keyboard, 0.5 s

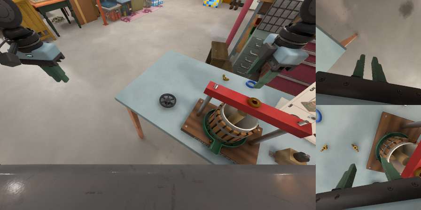R 348 272 300, 0 100 -1, -13 -1 -99, 63. L -364 287 314, -1 100 0, -100 -1 7, 18. Base. Head 0 56. Camera 1250, 0 83 56, 100 0 0

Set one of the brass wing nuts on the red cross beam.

R> d16 f101 w55 q20
